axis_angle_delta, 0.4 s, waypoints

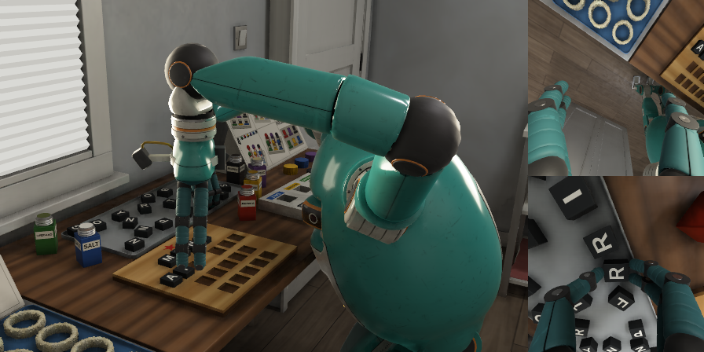R 424 -309 27, 0 1 -100, -64 77 1, 34, tips 0 -25 145, 12 26 146, -12 25 147. L 371 403 257, 0 0 -100, 0 -100 0, 126, tips 0 75 145, 12 -74 147, -12 -74 147. Base. Camera 293 1153 606, -2 -95 -32, -100 2 2

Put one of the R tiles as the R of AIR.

right position: 0.1 -0.1 0.8; rotation: -0.54 -0.84 -0.10 0.5; gripper: 1.7; thumb: 0.0 1.2 -0.3; index: 0.0 -0.8 -0.1; middle: 0.0 -1.0 -0.2
left position: 0.1 0.0 0.0
base: 0.0 0.0 0.0
